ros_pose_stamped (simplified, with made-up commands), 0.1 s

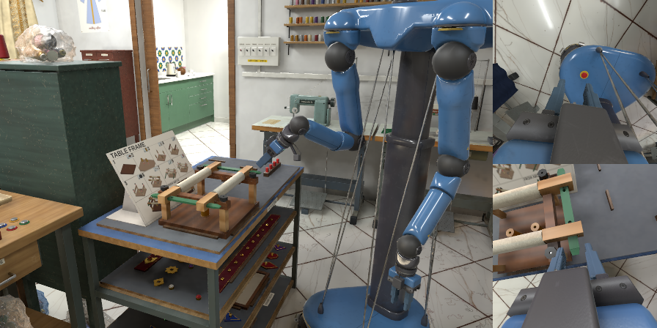R 341 -359 972, 33 -58 -75, -88 -48 -1, 39. L 175 213 567, 0 0 -100, 0 -100 0, 38. Base. Camera 1280 782 1436, -57 -76 -30, -80 60 0
right_pose: {position: {x: 0.3407, y: -0.3592, z: 0.9719}, orientation: {x: 0.802, y: -0.480, z: 0.309, w: 0.177}}
right_gripper: {position: 0.0390}
left_pose: {position: {x: 0.1750, y: 0.2127, z: 0.5672}, orientation: {x: 1.000, y: 0.000, z: 0.001, w: 0.000}}
left_gripper: {position: 0.0377}
base: {forward: 0.0000, left: 0.0000, turn_left: 0.000}

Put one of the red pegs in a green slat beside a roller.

right_pose: {position: {x: 0.3323, y: -0.3765, z: 0.9871}, orientation: {x: 0.782, y: -0.528, z: 0.286, w: 0.165}}
left_pose: {position: {x: 0.1750, y: 0.2126, z: 0.5672}, orientation: {x: 1.000, y: 0.000, z: 0.001, w: 0.000}}
base: {forward: 0.0001, left: 0.0001, turn_left: 0.000}
